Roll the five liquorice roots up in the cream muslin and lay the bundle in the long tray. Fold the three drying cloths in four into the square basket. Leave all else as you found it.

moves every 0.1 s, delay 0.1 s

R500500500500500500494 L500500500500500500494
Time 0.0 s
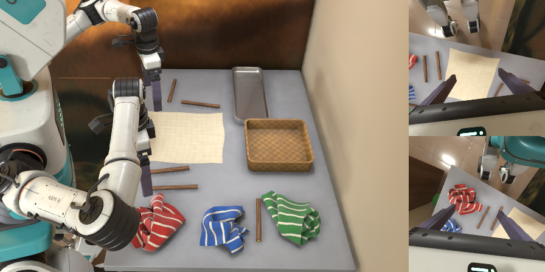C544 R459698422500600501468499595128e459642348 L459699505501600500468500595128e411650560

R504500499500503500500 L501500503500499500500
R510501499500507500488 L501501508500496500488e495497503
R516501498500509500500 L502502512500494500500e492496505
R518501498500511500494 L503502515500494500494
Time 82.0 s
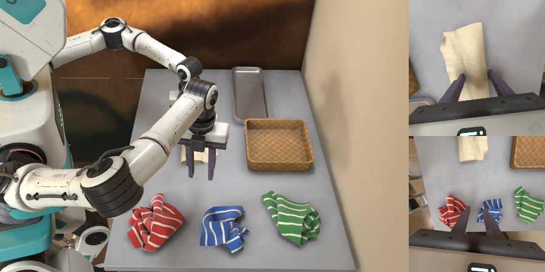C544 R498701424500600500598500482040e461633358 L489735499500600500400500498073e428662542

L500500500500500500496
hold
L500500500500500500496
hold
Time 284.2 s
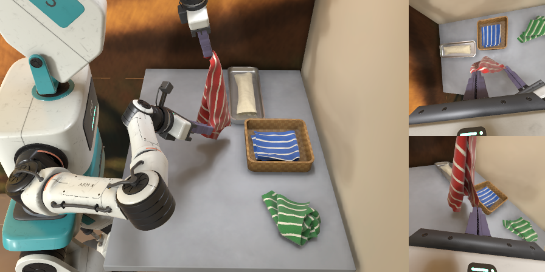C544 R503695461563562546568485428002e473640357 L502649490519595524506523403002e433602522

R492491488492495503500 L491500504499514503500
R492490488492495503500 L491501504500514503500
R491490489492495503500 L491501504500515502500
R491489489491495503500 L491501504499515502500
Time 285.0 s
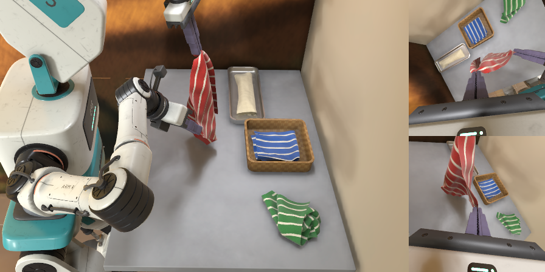C544 R496686452551577539579476443002e465633351 L495650493522597514464521409002e429604535

R491487491491495502500 L490503504500515501500
R489488493491494502500e494489503 L491503504500516501500e493505515
R490489493491494503500e494490504 L491504504500516501500e493505515
R491489493492495503500 L491505504500515501500
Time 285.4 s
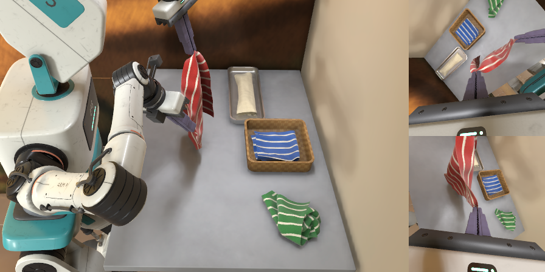C544 R491680448545583533584472454002e463629352 L491651495523597508443520420002e426607542

R490489494492495503500 L491506504500515500500
R490490495491495503500 L491507504500515500500
R491490495491495503500 L491507504500515500500
R491490496492495503500 L491507504500515500500
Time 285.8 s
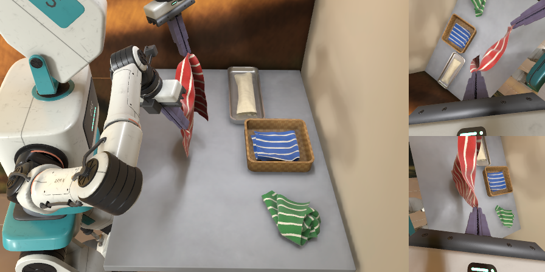C544 R487675446539589525589471464002e462625355 L486653497525597503426521436002e424610550

R491490497493495502500 L492507504500514500500
R491490498493495502500 L492506503500514500500
R492490498492495502500 L492506503500513499500
R492491498492495502500 L492507504500513499500e493508513
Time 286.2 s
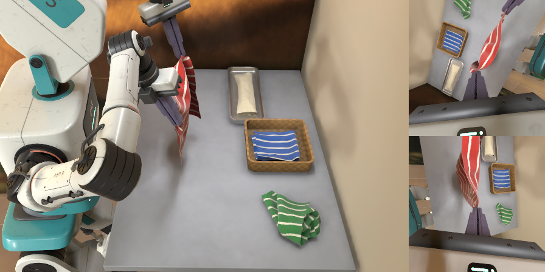C544 R483671444534592518592471475002e461622359 L483656498525597498414521454002e422615556

R492491499493496502500 L492507504500513499500
R492492500494496502500 L492507503500512499500
R493493500494496503500 L493507503500511499500
R493493501494496503500 L494508503501511499500
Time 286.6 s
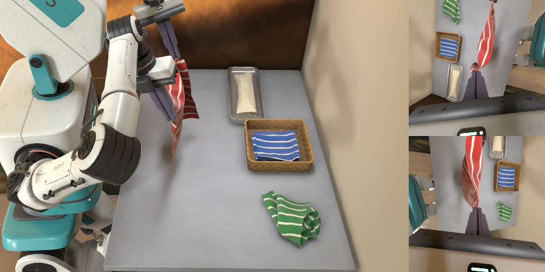C544 R479667444530595510595471484002e461618364 L479659500526596493407523471002e420619562

R493494501494496502500 L494508503501511499500
R493495501494497501500 L494508502500510499500
R494495501495497501500 L494507502500509499500
R495496502496497501500 L495507502500508499500
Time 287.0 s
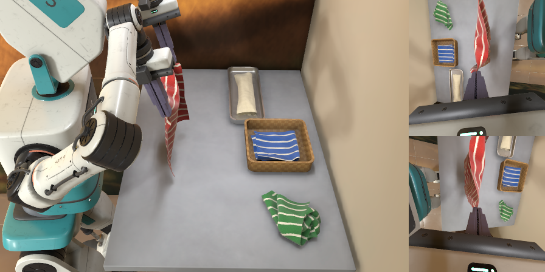C544 R476664444527596502596474492002e461616370 L477663501527596489404525486002e418623567

R496496501496497502500 L496506502500508499500
R496496502496497501500 L496505502500507499500
R496497502497498501500 L497504502500505499500
L498502501500503499500
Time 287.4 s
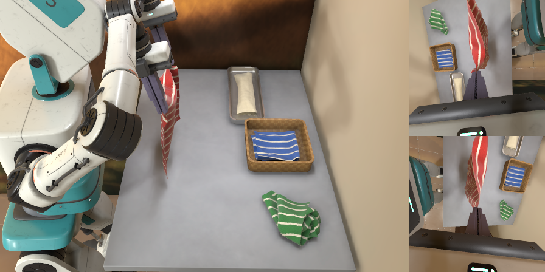C544 R474662445525597498597475498002e461614374 L475665502527595486404527498002e417627570

hold
hold
hold
hold
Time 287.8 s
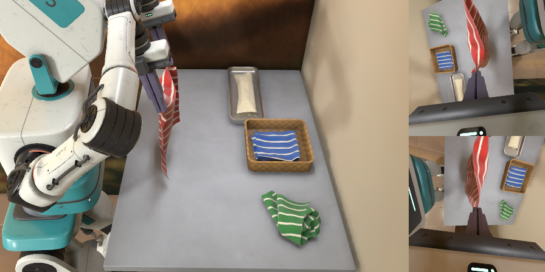C544 R473662445524597497597476499002e461614375 L474666502527595485404528501002e417628571

hold
hold
R500499500
hold
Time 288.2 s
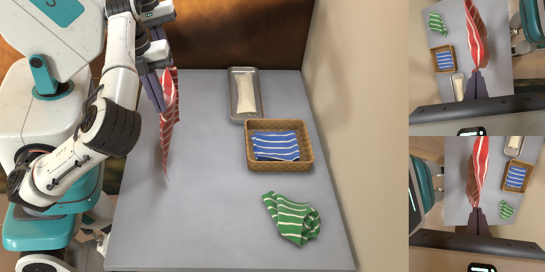C544 R474662445524597497597476499002e461614375 L474666502527595486404528501002e417628571

hold
hold
hold
hold
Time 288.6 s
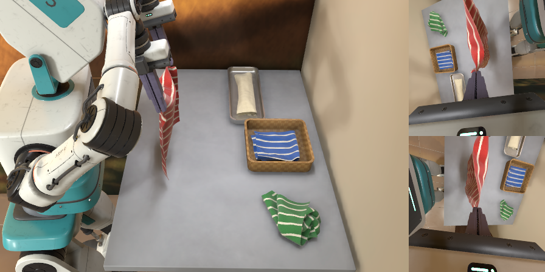C544 R474662445524597497597476499002e461614375 L474666502527595486404528501002e417628571

R502503499499500501500 L500506500
R504507498499500502500 L501511500
R506509498500500502500 L502514500e499503502
R507508497500500502500 L503515500e499502501
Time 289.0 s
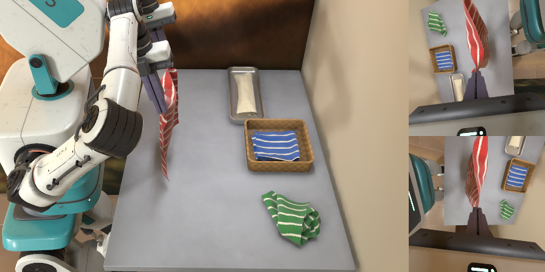C544 R474663445523597496597477499002e462615375 L474668502528595486404528501002e417629571

R507508497500500503500 L505514500
R509509498500500503500 L508513500
R511510498500500502500 L510512500
R511510498 L511511500
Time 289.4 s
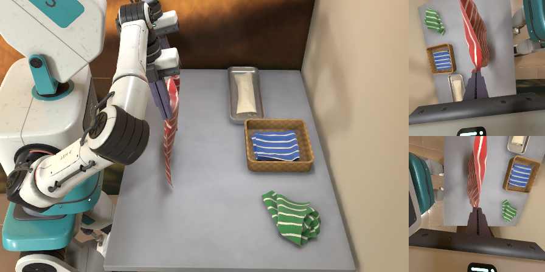C544 R478667444519598496598481499002e464618374 L477674502527595486404528500002e417630572

R512509499501499501500 L513511500
R513509499e503504498 L514510500
R515509499500500500500 L515509500
R515508500 L515508500
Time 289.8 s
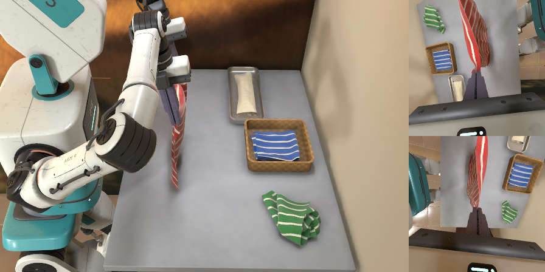C544 R484672443517598496599483499002e467621372 L483680502527595485404527501002e422631571

R515509501 L516509500
R516510500 L516509500
R516510500 L515510500
R515510500 L515510500
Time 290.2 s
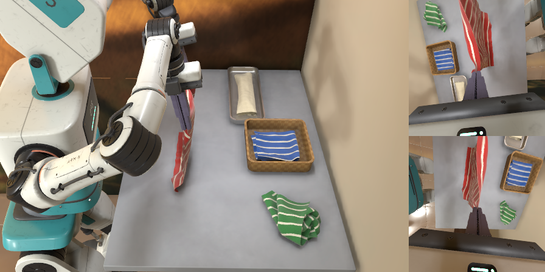C544 R490676443517598496598483499002e468623373 L489683502527595485404527501002e425632570

R515511500 L515511500
R515512500 L516512500
R515513500 L516513500e508499495
R515513500 L514513500e508500495
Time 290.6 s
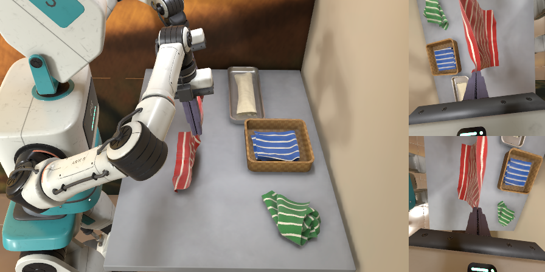C544 R497681443517598496598483499002e472627373 L497689502527595485404527501002e430633568

R514513500 L514513500
R514514500 L514514500
R514515500 L514515501
R514515500 L513515500
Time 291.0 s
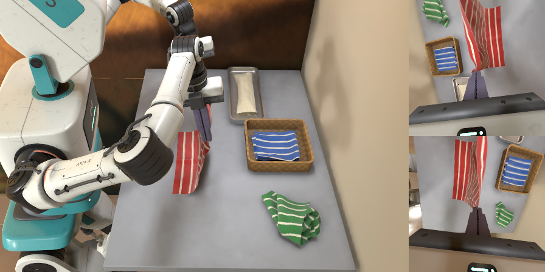C544 R503686443517598496598482499002e473630373 L502694502527595485404527501002e433634567

R512515500 L512515500
R511515500 L511515500
R510515500 L510515500
R509516500 L509516500
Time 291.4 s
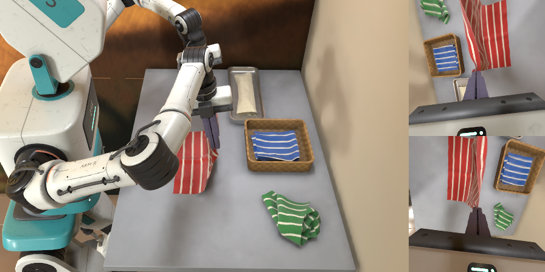C544 R509693443518598496598482499002e476634374 L508701502527595485404527501002e437637566

R508516500 L509516500
R508515500 L508516500
R507514500 L507514500e506501496
R506514500 L506513500
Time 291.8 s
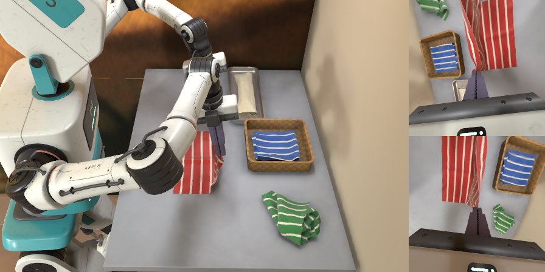C544 R512700443518598496598482499002e477638374 L512708502527595485404528501002e440639565

R505512500 L505511500
R504509500 L504510500
R502505500
L501501500501500500500
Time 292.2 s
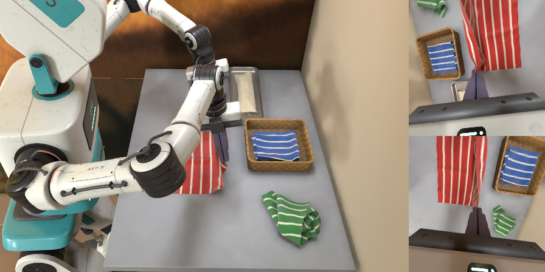C544 R515705443518598496598482499002e479640374 L514713502527595485404528501002e442640564

hold
hold
R495500500 L496499500
R490500500500500499500 L492499500500500499500
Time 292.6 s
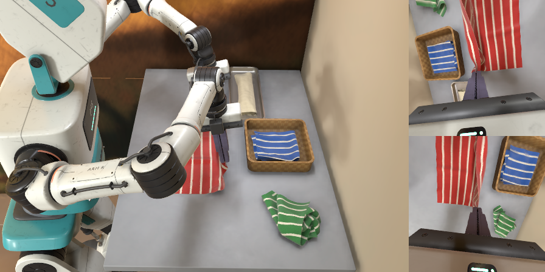C544 R515706443518598496598482499002e479640374 L514713502527595486404528501002e442640563

R487500500500500497500 L490499500
R485500500500500497500e495493494 L489499500
R484501499500500498500e495493494 L488499500
R484501499500500498500 L488499500500500499500
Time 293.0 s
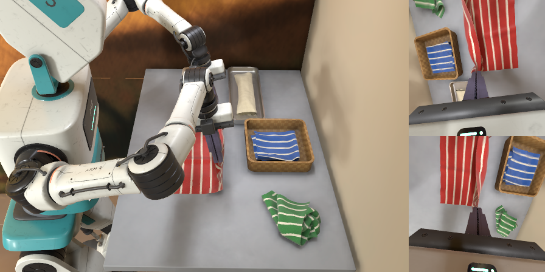C544 R510706443521598496598479499002e477639372 L510713502528595486404529501002e440640565

R485501499501500497500 L488500500
R485502500501500497500 L488502499
R485505499500500497500 L489503500500501499500
R485506499500500497500 L489503500
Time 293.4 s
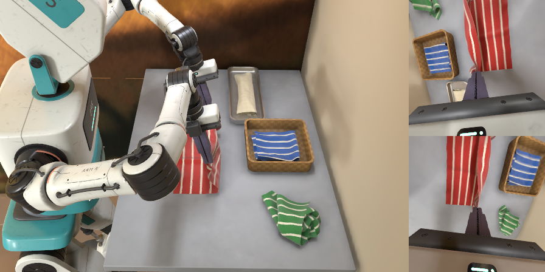C544 R503707443526597497597474499002e476637370 L505713502529595486405530501002e436640568

R485506499500499497500 L488504500500500499500
R486507499500499497500 L488505499
R486508500500500497500 L489506499500500499500
R487508500500500496500 L490506500
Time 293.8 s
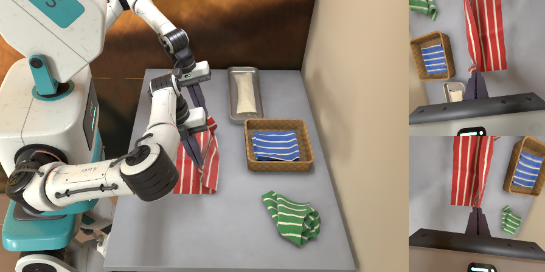C544 R496710442530595498595470499002e475636369 L500715502531594486405531501002e433641570

R488508499500500496500 L490506500500500499500e494500504
R488509499501500497500 L490507499500500499500e494499504
R488510500501500497500 L490508500500500499500
R488511500500499496500 L491509500
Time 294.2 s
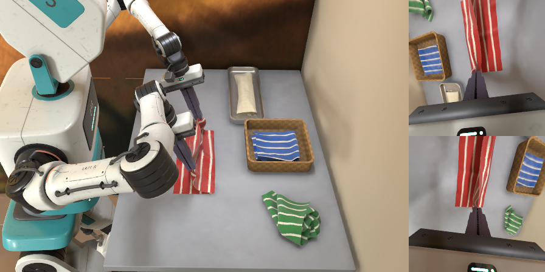C544 R491713442536593498593464499002e475635370 L495718501533593486406533501002e431642572

R489512499500499496500 L491510500500500499500
R490513499500500497500 L492510500
R491513499500500497500 L493509500500500499500
R493513500500500497500 L494509499
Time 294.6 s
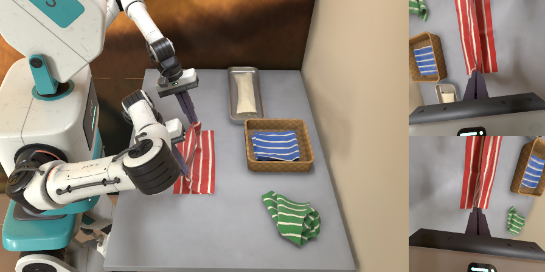C544 R486718442541591499591459499002e476636373 L491722501534593486406535501002e430644573

R494513500501500497500 L494510499500500499500
R494513499501500497500e502501509 L495510500
R494514499500500497500 L496510500500500499500
R495514500500500497500 L496511500
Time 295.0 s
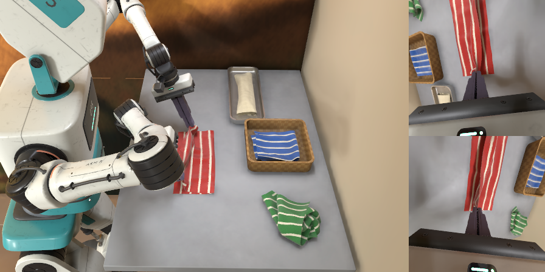C544 R483724441545589499589455499002e478637377 L489726501536592486407536501002e429646574

R496514500500499498500 L496511500
R497513500500499498500 L497510500500500499500
R497511499500500498500 L497508500
R497508500 L498506500
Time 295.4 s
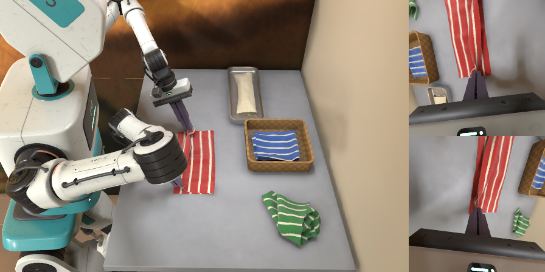C544 R481730441549587499587451500002e479639382 L487731501537592486407537501002e430648575

R499504500500500499500 L499504500
hold
R500500500 L500500500
hold
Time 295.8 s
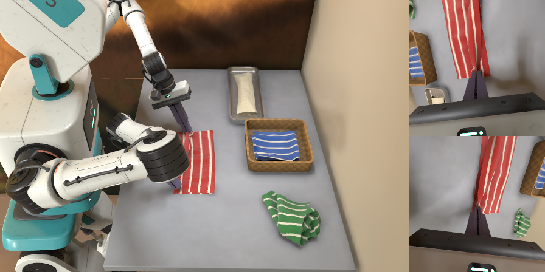C544 R480733441550587499587450499002e480641384 L487733501537592486407537501002e430649575

hold
hold
R505494500500500501500 L504495500
R510488500500500503500 L508490500500500501500
R514484499500500504500 L511486499
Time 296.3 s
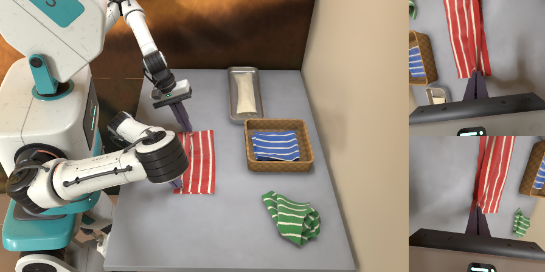C544 R482731441549587499587451499002e480640383 L488731501537592486407537501002e430648575

R515483499500500504500 L513485499500500501500
R516482500500500504500 L513484500500500502500
R517481500500500505500 L513485500500500502500
R518482500500500505500 L514486500500500502500
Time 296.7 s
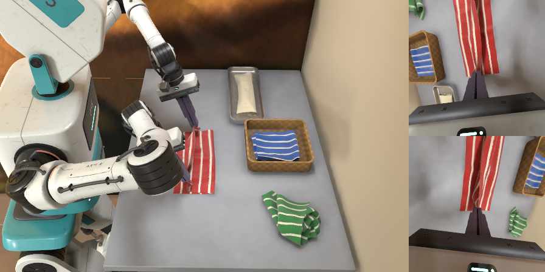C544 R488723441543590499590457499002e478638374 L493724501534593486406534501002e432645573

R518484500500500505500 L515488500
R519486500500500505500 L516490500500500501500
R521486500500500505500e497499493 L516491500500500502500
R523487500500500505500e498499496 L518492500500500502500
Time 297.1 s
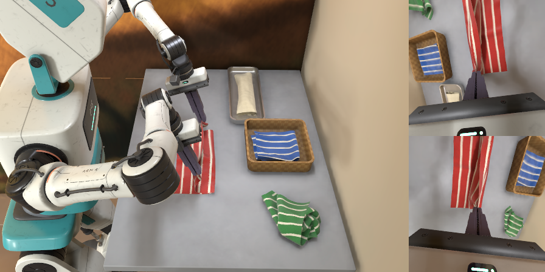C544 R497716441535594499594465499002e476637368 L500719501532594486405532501002e434643571

R525487500500500505500 L520492500500500502500
R525487500500500504500 L520493500
R524488500500500503500 L520494500500500501500
R522490500500500503500 L518494500
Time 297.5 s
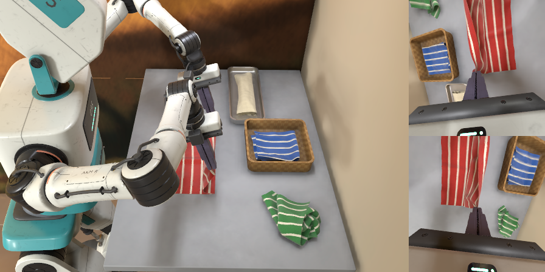C544 R507710441528596500596472499002e476638368 L508716501529595486404529501002e439642567

R519492500500500503500 L515495500500500501500
R514494500 L511497500
R508496500 L507498500
R501499500500500500500 L501500500
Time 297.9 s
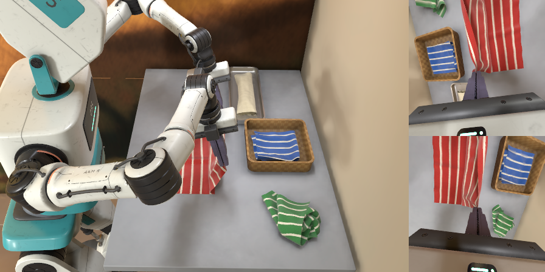C544 R515707441525597500597475499002e477639369 L514714501527595486404528501002e443642563

R495502500 L496502500
R489506500500500499500 L491504500
R485508500 L488505500e493498505
R483509500500500498500 L485507501500500499500
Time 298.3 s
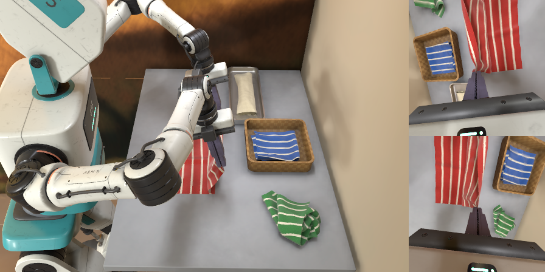C544 R512709441526597500597474499002e477639369 L512715501528595486404528501002e442642564

R482510500500500498500 L484508501
R481511500500500498500 L484508500
R482511499500500497500 L486508500500500499500
R484511499500500497500 L487508500
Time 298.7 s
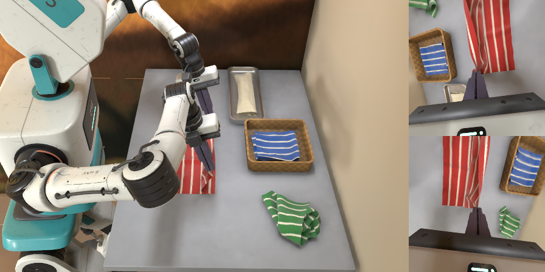C544 R504713441530596500596470499002e476639367 L505719501529595486404529501002e439642567

R485511500500500497500e499496502 L488507500500500499500
R486511501500500497500 L489508500500500499500
R486511500500500496500 L489508500500500498500
R486512500500500496500 L490508500
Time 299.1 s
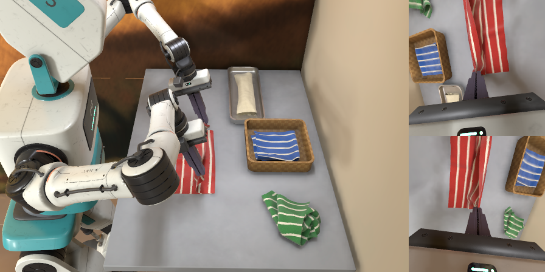C544 R497718441535594500594465499002e476637368 L500722501531594486405532501002e436644570

R486512500500500496500 L490508501500500499500
R487512500500500496500 L490509501500501499500
R488511500500500496500 L490508500500500498500
R488511500500500496500 L490508500
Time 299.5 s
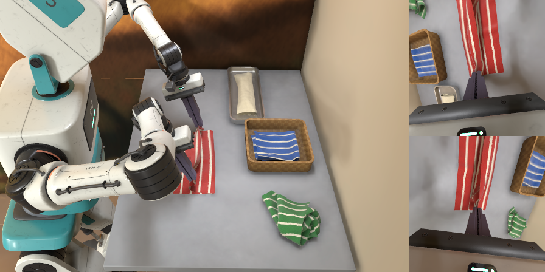C544 R491724441542591500591458499002e477638372 L495726501534593486406534501002e433646573

R487511500500500496500 L490508500500500499500
R487511500500500496500 L490509500e495501504
R487511500500500497500 L489508500500500499500
R488511500500500497500 L490507500500500498500
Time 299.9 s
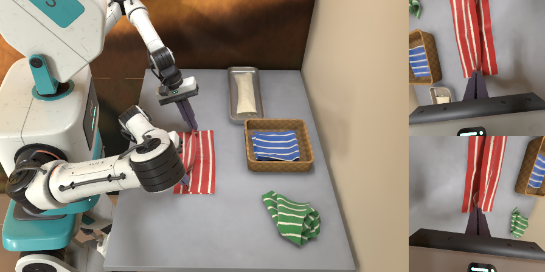C544 R486728441546589500589454499002e478638376 L491729501535593486406535501002e432647574

R489510500 L491507499
R491509500500500498500 L492507500
R493507499500500498500 L494505500
R495504500
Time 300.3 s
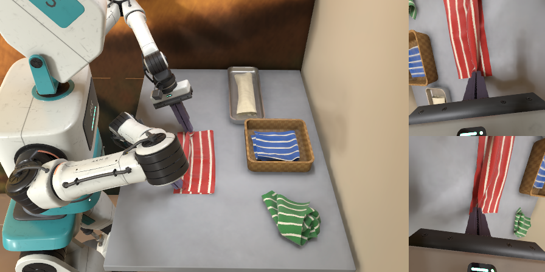C544 R481732441549587500587451499002e480640381 L487732501537592486407537501002e430649575

L499501500
R500500500
hold
hold
R498500500500500501500 L498501500
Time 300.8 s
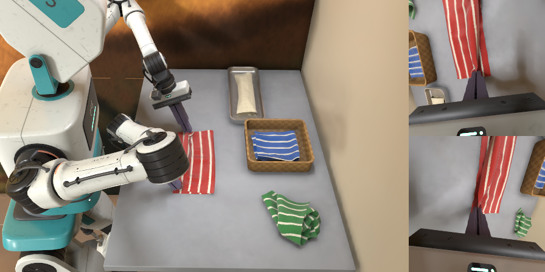C544 R480733441550587500587450499002e480641383 L487733501537592486407537501002e430649575

R495501500500500502500 L496501500500499501500
R493501500500500503500 L495501499501498502500
R492501500500500504500 L494500499501498502500
R493501499500500505500 L495500499500498502500
